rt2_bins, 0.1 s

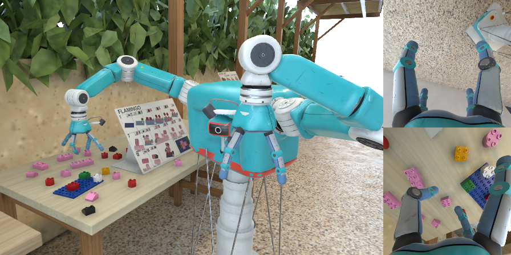R 526 -377 107, -2 0 -100, 82 57 -2, 48, tips 0 -31 123, 96 0 108, 0 31 123, -96 0 108. L 403 432 274, 0 0 -100, 0 -100 0, 126, tips 0 73 123, 73 0 123, 0 -73 123, -73 0 123. Base. Camera 812 801 482, -56 -79 -24, -82 58 1

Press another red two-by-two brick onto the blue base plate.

0 118 112 131 128 128 128 158 128 128 128 128 128 128 128 128 128 128 128 128 128 128 128 128 128 128 0 128 128 128 128 128 128 128 128 128 128 128 128 128 128 128
